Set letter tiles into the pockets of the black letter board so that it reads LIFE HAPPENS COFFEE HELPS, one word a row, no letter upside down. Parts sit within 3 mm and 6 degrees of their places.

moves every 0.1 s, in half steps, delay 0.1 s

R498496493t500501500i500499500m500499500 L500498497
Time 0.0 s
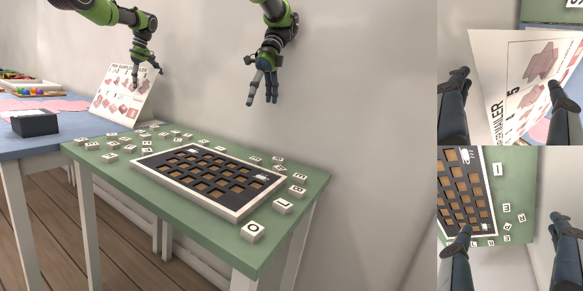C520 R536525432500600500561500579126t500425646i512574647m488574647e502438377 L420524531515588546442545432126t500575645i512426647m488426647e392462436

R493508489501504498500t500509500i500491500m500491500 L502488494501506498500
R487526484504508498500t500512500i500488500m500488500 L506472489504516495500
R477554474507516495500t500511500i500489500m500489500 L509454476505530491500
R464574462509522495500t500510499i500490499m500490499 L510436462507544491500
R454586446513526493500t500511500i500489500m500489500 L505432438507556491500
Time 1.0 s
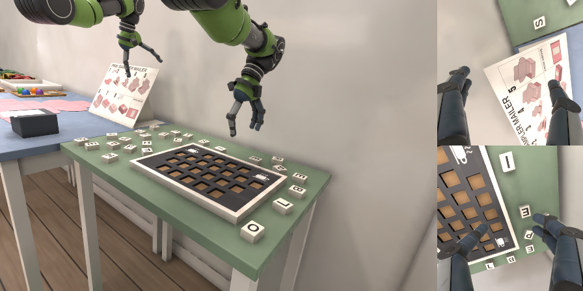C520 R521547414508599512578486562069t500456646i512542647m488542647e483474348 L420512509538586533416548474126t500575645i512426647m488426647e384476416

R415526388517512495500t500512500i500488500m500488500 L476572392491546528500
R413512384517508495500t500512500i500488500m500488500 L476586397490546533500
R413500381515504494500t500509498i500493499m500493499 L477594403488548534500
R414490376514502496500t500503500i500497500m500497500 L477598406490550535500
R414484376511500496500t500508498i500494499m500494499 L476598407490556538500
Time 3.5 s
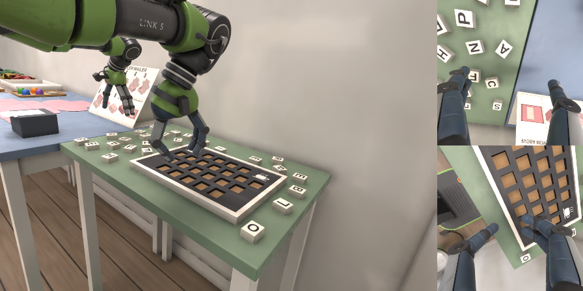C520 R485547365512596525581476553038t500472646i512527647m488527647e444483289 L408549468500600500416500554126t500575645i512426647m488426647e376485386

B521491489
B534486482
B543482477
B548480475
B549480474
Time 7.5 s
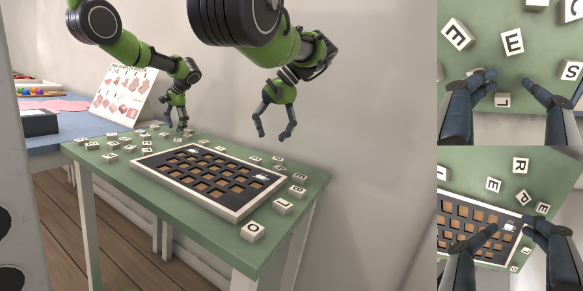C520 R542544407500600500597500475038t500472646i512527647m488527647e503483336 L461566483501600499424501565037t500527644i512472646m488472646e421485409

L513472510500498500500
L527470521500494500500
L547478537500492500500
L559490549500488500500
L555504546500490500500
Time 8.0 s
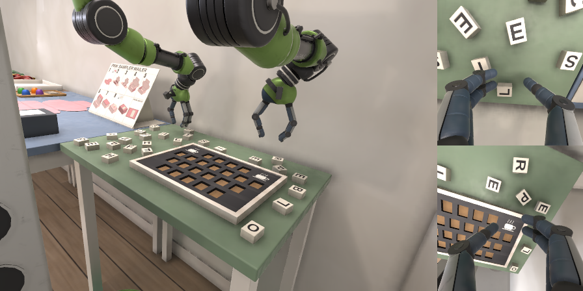C520 R542544406500600500597500475038t500472646i512527647m488527647e503483336 L466562487501600499422501562044t500531645i512470646m488470646e423484412

L541514535500492500500
L524522519
L509522507
L503516500
hold
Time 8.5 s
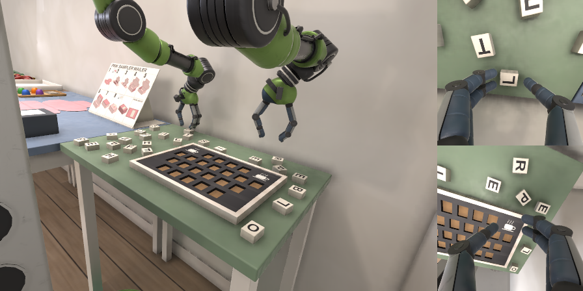C520 R542544407500600500597500475038t500472646i512527647m488527647e503483336 L473565493501600499419501559044t500531645i512470646m488470646e432480422

hold
L498502499
L498500499
hold
L498500499
L503506502505498497500
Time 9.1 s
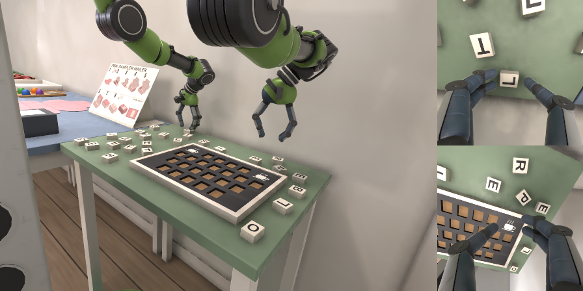C520 R542544407500600500597500475038t500472646i512527647m488527647e503483336 L473566493501600499419501559044t500531645i512470646m488470646e433480422

L509512507508498493500
L509518507
L506518505505500497500
L502516501
L500512500
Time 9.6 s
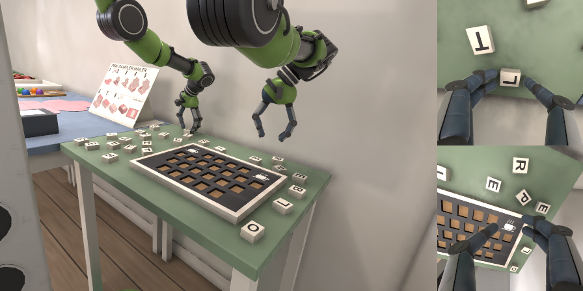C520 R542544406500600500597500475038t500472646i512527647m488527647e503483336 L474569494504600503419502558044t500531645i512470646m488470646e433480423

hold
hold
hold
hold
L500500497t500495500i500505500m500505500
hold
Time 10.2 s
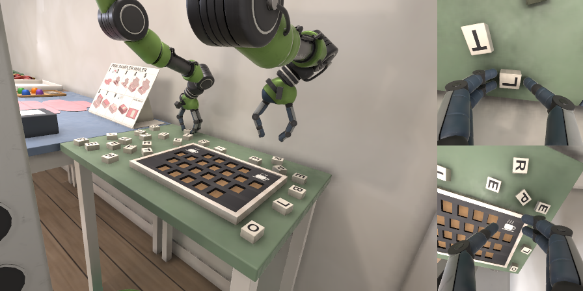C520 R542544406500600500597500475038t500472646i512527647m488527647e503483336 L474570494504600503419501558042t500531645i512471646m488471646e434479423

Lt500495500i500505500m500505500
Li500502500m500502500
L498498499t500490497i500508498m500508498
L498496499t500483494i500513496m500513496
L498488499t500483494i500513496m500513496
L498476499t500485496m500512497
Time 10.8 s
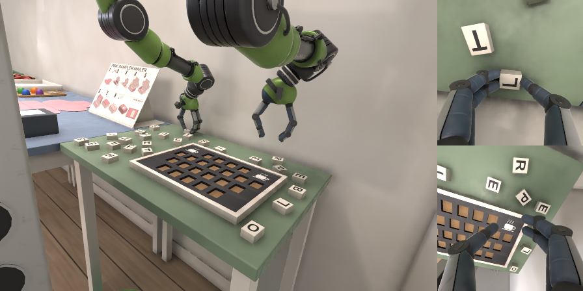C520 R542544407500600500597500475038t500472646i512527647m488527647e503483336 L474570494504600503419501558031t500524644i512476646m488476646e434480423

L498458499t500487496i500512497
L499446494500498500500m500511497
L501446473498490499500t500488496i500511497
L505454445500480497500t500489497i500510498m500510498
L509464408500466497500
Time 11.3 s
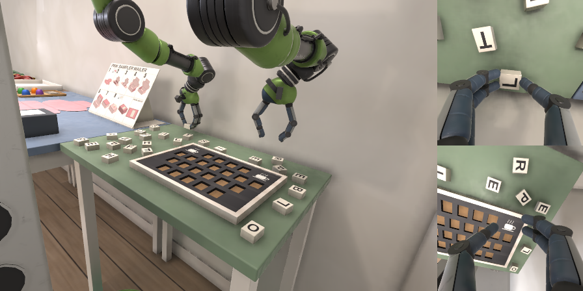C520 R542544407500600500597500475038t500472646i512527647m488527647e503483336 L475562493504600503417502556030t500524645i512476646m488476646e430481419

L512474377498454496500t500490497
L515480352498444496500i500509497m500509497
L516486337497438495500t500491498
L515486329500434484500t500492498i500508498m500508498
L513488325504434475500
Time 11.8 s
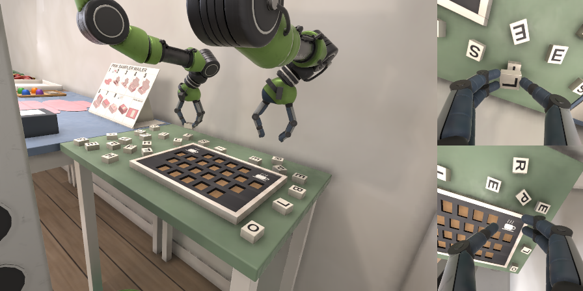C520 R542544406500600500597500475038t500472646i512527647m488527647e503483336 L478557467506600505403505526031t500525645i512476646m488476646e423485406

L512488323505434468500i500507498m500507498
L512490323499434466500
L513494325489434471500
L515498326480434477500
L516504324474434487500
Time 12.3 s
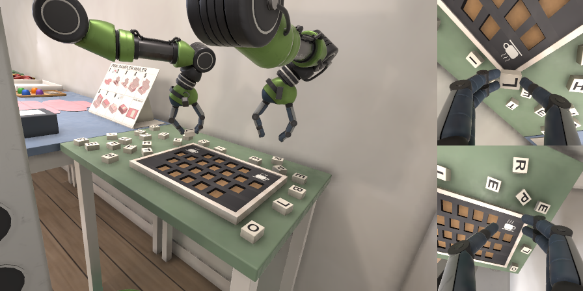C520 R542544406500600500597500475038t500472646i512527647m488527647e503483336 L481556433522597513405524482031t500525645i512476646m488476646e406486395

L518508326471434498500
L518512326473434512500
L518516328476434521500
L516520340481440521500
L513522360487448513500
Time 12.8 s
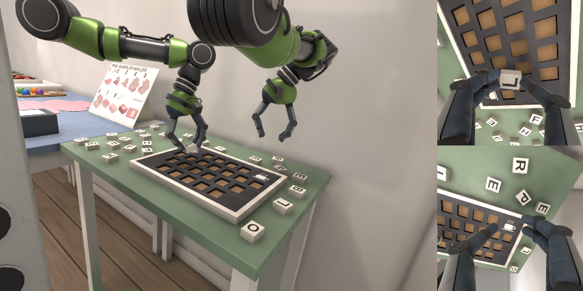C520 R542544407500600500597500475038t500472646i512527647m488527647e503483336 L485558400515599507422516439031t500525645i512476646m488476646e406486397

L508522389491458505500
L506524418492468501500
L504524450
L503526474
hold
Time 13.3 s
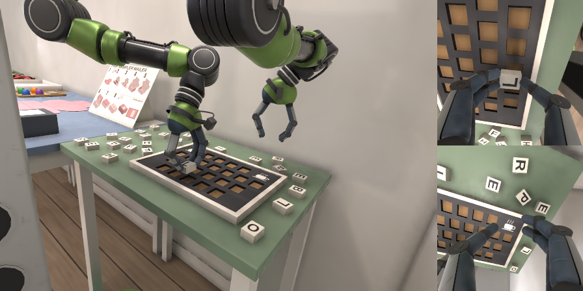C520 R542544406500600500597500475038t500472646i512527647m488527647e503483336 L486562381510599505439510422031t500525645i512476646m488476646e408486398

hold
hold
L498502499
hold
hold
hold
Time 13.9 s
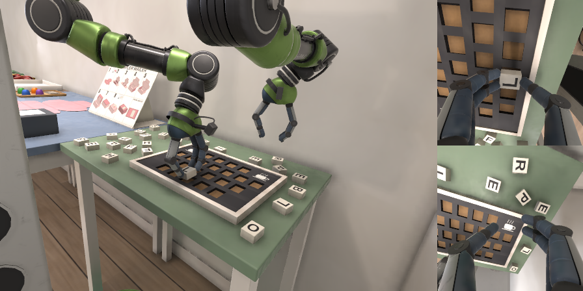C520 R542544406500600500597500475038t500472646i512527647m488527647e503483336 L486564380510599504439510421031t500525645i512476646m488476646e408486398

hold
L500504500503500500500
L503510500504500498500
L501512498504500501500
L498510499503500505500
L501512498500500516500
L506514499499502524500
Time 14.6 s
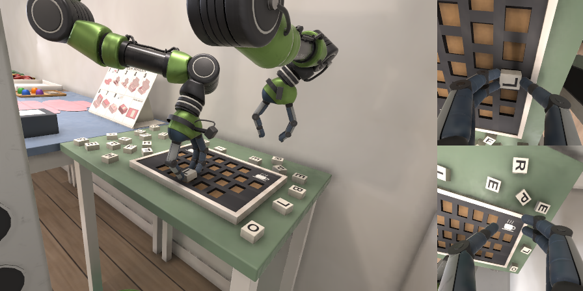C520 R542544406500600500597500475038t500472646i512527647m488527647e503483336 L487566381509599507439510421031t500525645i512476646m488476646e410486398

L506510499498500522500
hold
hold
hold
L498500499
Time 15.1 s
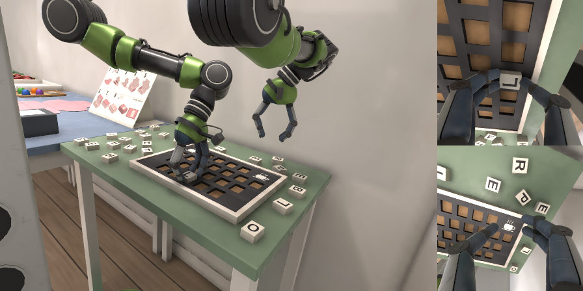C520 R543544406500600500597500475038t500472646i512527647m488527647e503483336 L487568380498600506438503421031t500525645i512476646m488476646e417486397

hold
Lt500494499i500506499m500506499
Lt500498500i500502500m500502500
L498498499t500501500i500499500m500499500
L498496499t500502500i500498500m500498500
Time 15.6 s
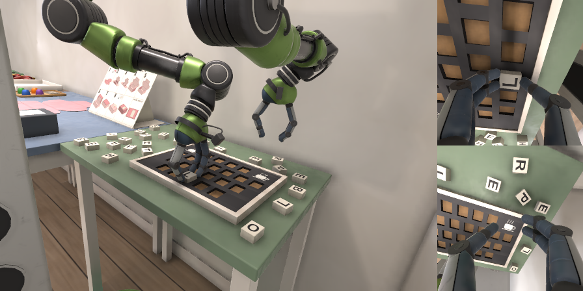C520 R542544406500600500597500475038t500472646i512527647m488527647e503483336 L487568381498600506438503421032t500525645i512475647m488475647e417486397

L498492499t500503500i500497500m500497500
L498476499t500504500i500496500m500496500
L496462502500502500500
L479462514500512500500t500503500i500497500m500497500
L458468531498526499500
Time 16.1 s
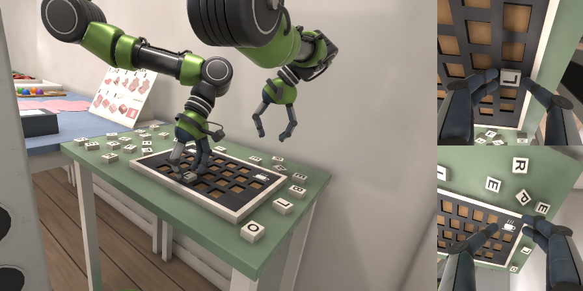C520 R542544406500600500597500475038t500472646i512527647m488527647e503483336 L487564381498600506438503422041t500530645i512471647m488471647e415486397

L426476552499542489500
L403478569499556479500t500501500
L383480581503568474500
L372482588507574475500
L368486590512578484500
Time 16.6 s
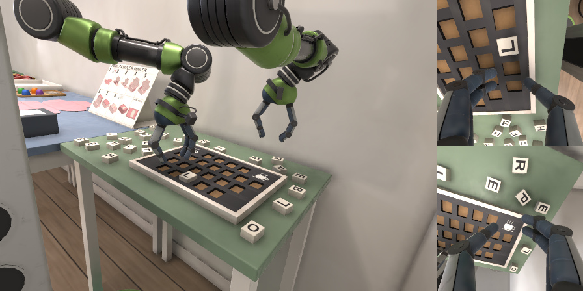C520 R542544406500600500597500475038t500472646i512527647m488527647e503483336 L472559393511599504417511446044t500531645i512470647m488470647e393484397

L367490591517578495500
L369496593519580508500
L371500592516578518500
L374508592509578527500
L378512590500576533500
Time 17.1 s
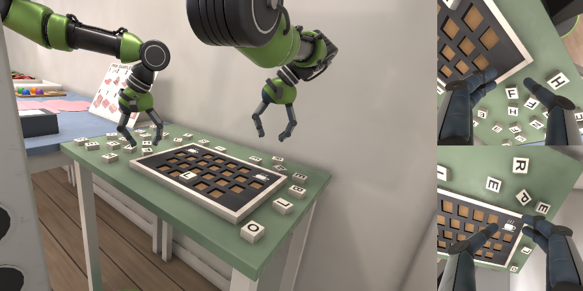C520 R542544406500600500597500475038t500472646i512527647m488527647e504483337 L447558411514599505401514497044t500531645i512470647m488470647e375478387

L380514588496574528500
L383514584496570518500
L394516570498562509500
L413516556502550504500
L437516542503538502500
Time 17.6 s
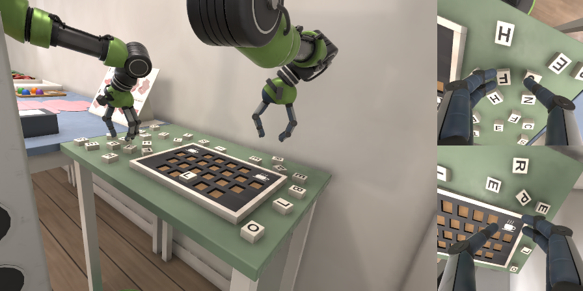C520 R542544407500600500597500475038t500472646i512527647m488527647e503483336 L425561428503600498409503542044t500531645i512470647m488470647e378475368

L457516529503526502500
L474520517503516502500
L487522510
L495518503
hold
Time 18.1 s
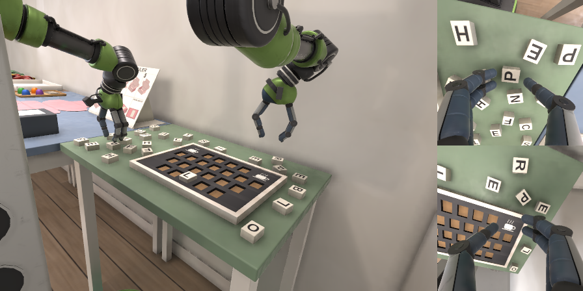C520 R542544406500600500597500475038t500472646i512527647m488527647e504483337 L418565433501600499417502555044t500531645i512470647m488470647e382474362

L498504499
hold
hold
L500508500
L500516500
L500522500
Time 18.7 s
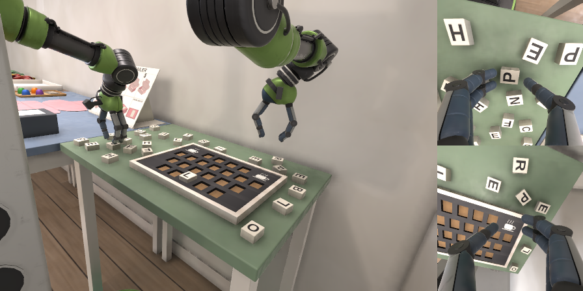C520 R542544406500600500597500475038t500472646i512527647m488527647e504483337 L418566433501600499417501555044t500531645i512470647m488470647e382474362

L500522497
L500518497
L500514497
hold
hold
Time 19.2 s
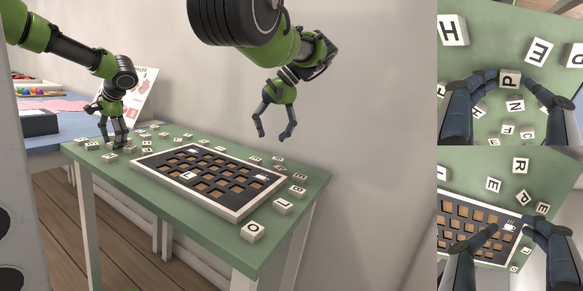C520 R542544407500600500597500475038t500472646i512527647m488527647e504483337 L418570433501600499417501555044t500531645i512470647m488470647e383475364

hold
hold
L500500500t500496500i500505500m500505500
L500502500
Lt500495500i500505500m500505500
L500500500t500496500i500504500m500504500
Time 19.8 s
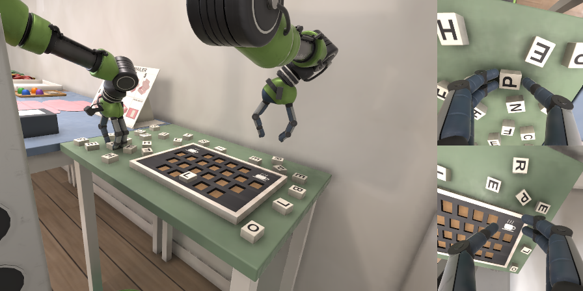C520 R542544406500600500597500475038t500472646i512527647m488527647e504483337 L418571433501600499417501555036t500528645i512474647m488474647e384475364

Lt500494499i500505499m500505499
L498496499t500487496i500511497m500511497
L498488499t500483494i500514496m500514496
L498476499t500486495i500511496m500512496
L498460499t500487496i500511497m500511497
L501446496500498500500t500489497
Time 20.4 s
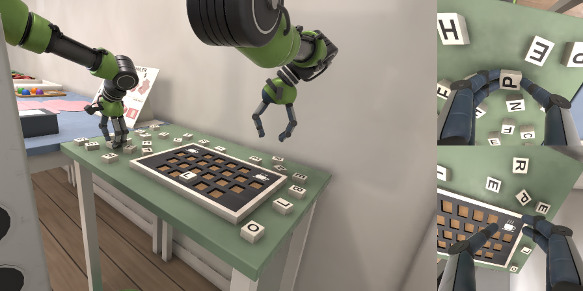C520 R542544407500600500597500475038t500472646i512527647m488527647e504483337 L418569433501600499417501555030t500524644i512476646m488476646e383475363

L513448487500492497500i500510497m500510497
L530456475500482497500
L556466458500468497500t500490498i500509498
L578474439499456494500m500509498
L603478421500444490500t500490497
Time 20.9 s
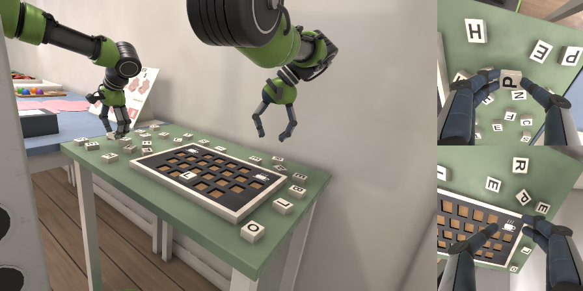C520 R542544406500600500597500475038t500472646i512527647m488527647e504483337 L424560429503600500411502546031t500525645i512477646m488477646e376474370

L617482406501434486500t500490497i500508498m500508498
L627484396496428479500t500491497
L629486391493424474500t500492498i500507498m500507498
L633488389485424473500
L635492387482424478500
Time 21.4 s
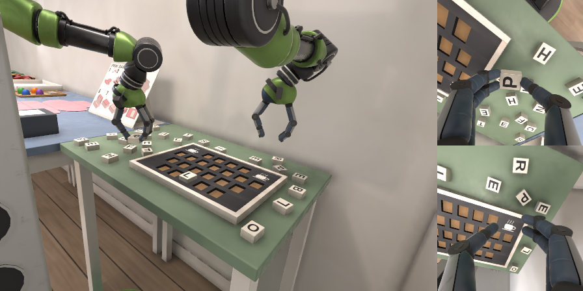C520 R542544407500600500597500475038t500472646i512527647m488527647e504483337 L445557413513599504401513507031t500525645i512476646m488476646e375478388

L636500388479424491500
L639506388478422503500
L641510389481422511500
L641512392484424513500
L628516399487430510500
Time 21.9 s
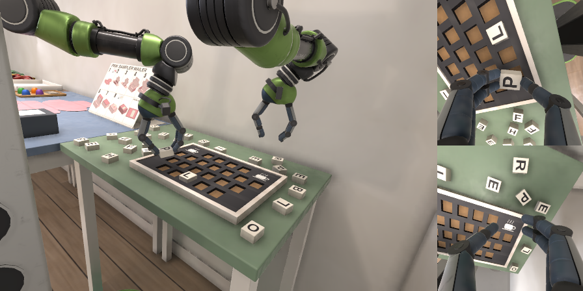C520 R542544407500600500597500475038t500472646i512527647m488527647e503483336 L475558390517599503414516451031t500525645i512476646m488476646e399485398

L610518411489438504500
L584520432490450500500
L561522451492464497500
L536526470495478496500
L517526485
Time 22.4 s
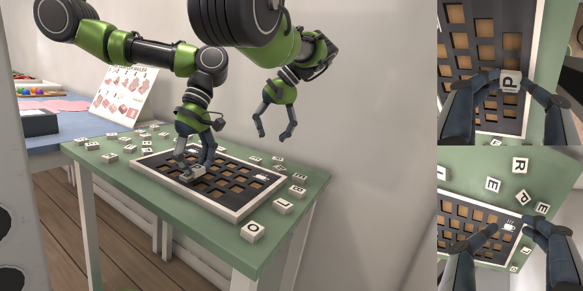C520 R542544406500600500597500475038t500472646i512527647m488527647e503483336 L494562375513599502437510423031t500525645i512476646m488476646e414486397

L507518495
L501510498
hold
hold
hold
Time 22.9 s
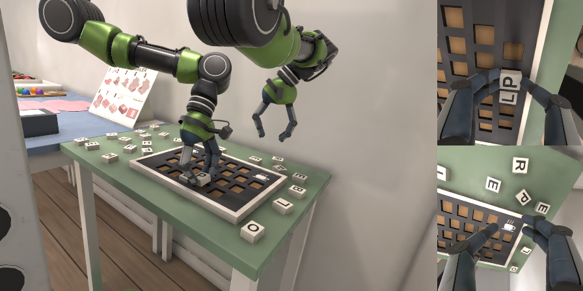C520 R542544406500600500597500475038t500472646i512527647m488527647e503483336 L495565374514599502439510421031t500525645i512476646m488476646e416486397

L501506498501500498500
L503512500
L501514498502500501500
L498512499501500506500
L501510498500500516500
L506510499499500524500
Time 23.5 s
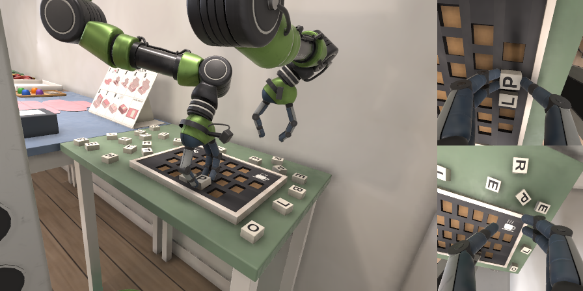C520 R542544406500600500597500475038t500472646i512527647m488527647e503483336 L496567374513599503439510421031t500525645i512476646m488476646e418486397

L506508499500500523500
hold
hold
hold
hold
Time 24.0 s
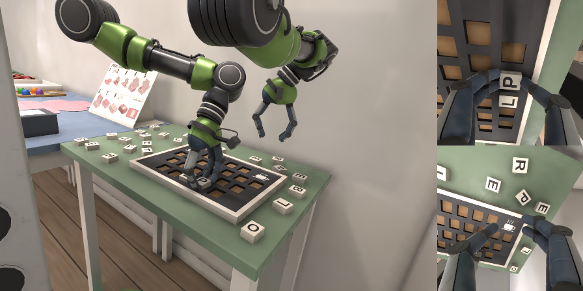C520 R542544406500600500597500475038t500472646i512527647m488527647e503483336 L496568374501600503438503421031t500525645i512476646m488476646e425485396

hold
L498500499t500496499i500503499m500503499
Lt500501500i500501500m500501500
L498496499t500502500i500499500m500499500
L498492499t500503500i500497500m500497500
L498476499t500503500i500496500m500496500
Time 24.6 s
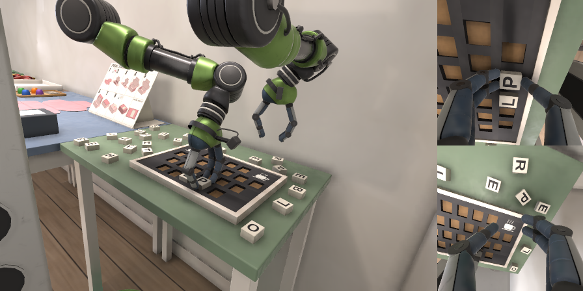C520 R542544406500600500597500475038t500472646i512527647m488527647e503483336 L496568374501600503438503421034t500527645i512476647m488476647e425485396

L498464503t500504500i500496500m500496500
L487462523t500503500i500496500m500496500
L474472549
L456480582
L445484609
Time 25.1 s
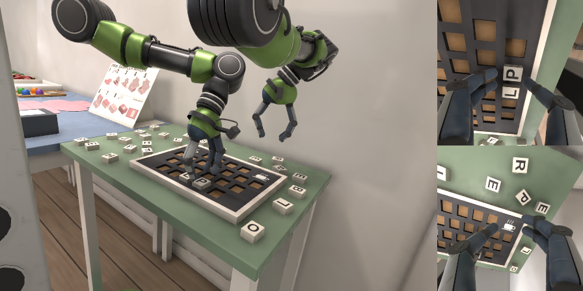C520 R542544406500600500597500475038t500472646i512527647m488527647e503483336 L495562378502600503438503421043t500531645i512470647m488470647e420485397

L430486631502502497500
R494500501 L424486642505502491500
R473502505500496500500 L419488648507502485500
R445504508500490500500 L418488649510500480500
R409508515500482500500 L418488649515500481500
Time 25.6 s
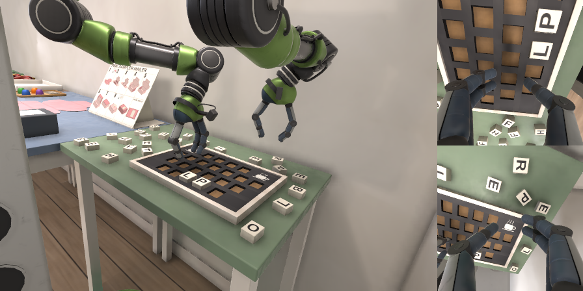C520 R541545407500600500597500476038t500472646i512527647m488527647e502483336 L482559404507600503438507422044t500531645i512470647m488470647e405486396

R380512520501474498500 L418490649518500484500
R357516523500468500500 L420492651521500489500
R348518525500466500500 L420496651522500495500
R342522526500466500500 L423498650522500502500
R339526526500466500500 L423500650519500508500
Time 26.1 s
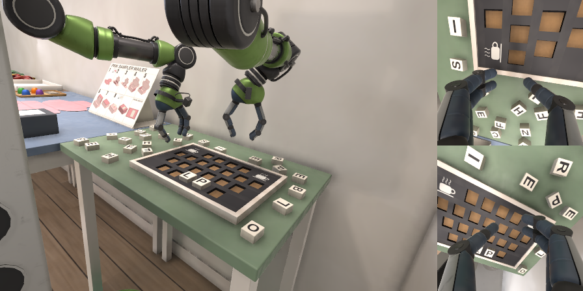C520 R516547412501600500600499495038t500472646i512527647m488527647e495484333 L467558434517598514439521423044t500531645i512470647m488470647e401485389

R338528525502464501500 L423502650517498511500
R338532525502464501500 L423504653513498513500
R338534528502464501500 L423506653509498515500
R338538528502466501500 L422508655505500517500
R339540526502466501500 L422510655498500516500
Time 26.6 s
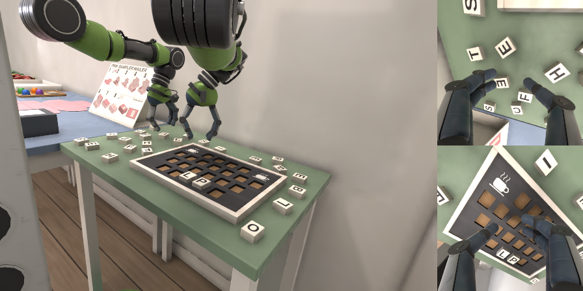C520 R485554418502600500598498519038t500472646i512527647m488527647e490484337 L452559465511597522438524425044t500531645i512470647m488470647e411486397

R342540526502466501500 L424512651492500517500
R355536523500468500500 L432514638485500516500
R371530521500472500500 L443518618480500515500
R399526515500478503500 L459516585480500512500
R427524512500484503500 L474512556481500508500
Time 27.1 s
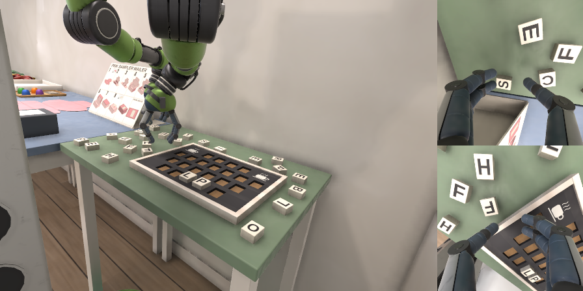C520 R456561423502600500592498539038t500472646i512527647m488527647e483481349 L439562492501599513436511424044t500531645i512470647m488470647e420482422

R456524504 L486514527485500506500
R479522501 L494516511489500504500
R492516497 L498514503
hold
hold
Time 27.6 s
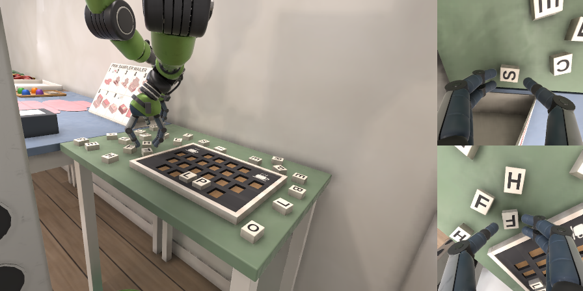C520 R449566424501600500590499544038t500472646i512527647m488527647e481479353 L436566497498600504436502423044t500531645i512470647m488470647e423479432

L500500497
hold
hold
R500500497
hold
L501496496
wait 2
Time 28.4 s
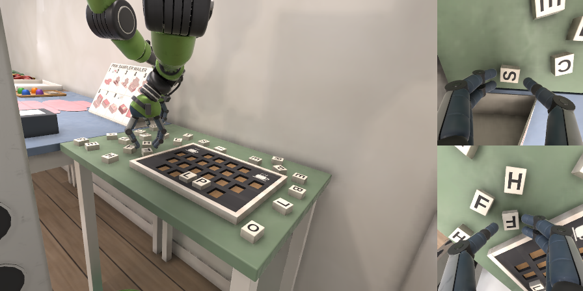C520 R448566424501600500590499544038t500472646i512527647m488527647e481479353 L437566497498600504436502423044t500531645i512470647m488470647e423479432

hold
R501506498
R504514498
R504518498
R504520498
R501516498
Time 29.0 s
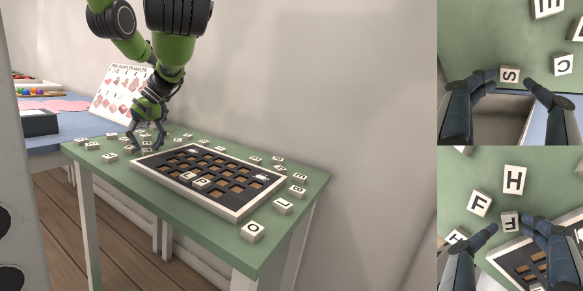C520 R449569425501600500590499544038t500472646i512527647m488527647e481479354 L437566497498600504436502423044t500531645i512470647m488470647e423479432

R501512498
R498506499
hold
hold
hold
R500500497t500505500i500496500m500496500
